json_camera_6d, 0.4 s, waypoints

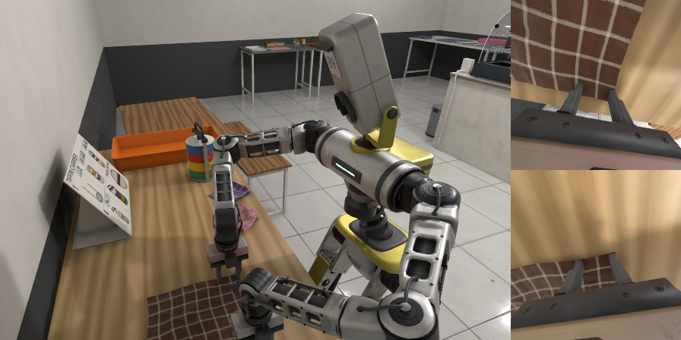R -79 320 976, 0 88 47, 93 -17 31, 46. L 6 427 777, 1 88 47, 93 -18 31, 46. Base. Camera 760, 0 -88 -48
{"right": {"position": [-0.079, 0.320, 0.976], "rotation": [-0.356, -0.441, 0.824, 0.934, -0.171, 0.313], "gripper": 0.046}, "left": {"position": [0.006, 0.427, 0.777], "rotation": [-0.356, -0.439, 0.825, 0.934, -0.177, 0.309], "gripper": 0.046}, "base": [0.000, 0.000, 0.000]}

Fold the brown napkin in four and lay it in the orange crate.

{"right": {"position": [-0.107, 0.308, 0.961], "rotation": [-0.354, -0.442, 0.824, 0.935, -0.169, 0.311], "gripper": 0.046}, "left": {"position": [-0.021, 0.416, 0.760], "rotation": [-0.366, -0.439, 0.820, 0.931, -0.183, 0.317], "gripper": 0.046}, "base": [0.000, 0.000, 0.000]}
